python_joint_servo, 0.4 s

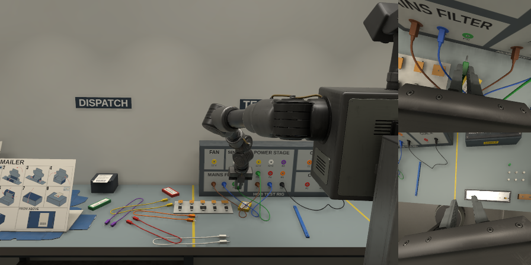R joints 126 76 -101 132 -80 10 131, 435 -395 410, 38 20 -91, 34 -94 -6, 30. L joints 81 36 -118 75 -37 -18 133, 672 347 92, 46 4 -89, 8 -100 0, 11. Torso joints 915. Base. Camera -763 466 683, 97 5 -22, 6 -100 2
right.servo_j([2.192, 1.322, -1.762, 2.306, -1.389, 0.169, 2.278])
right.gripper.move(0.030)
left.servo_j([1.421, 0.621, -2.059, 1.310, -0.639, -0.321, 2.323])
left.gripper.move(0.011)
torso.move(0.915)
base.move(0.000, 0.000, 0.000)

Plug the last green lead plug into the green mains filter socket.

right.servo_j([2.187, 1.324, -1.765, 2.307, -1.385, 0.164, 2.277])
left.servo_j([1.391, 0.586, -2.055, 1.225, -0.617, -0.289, 2.294])
left.gripper.move(0.000)
torso.move(0.917)
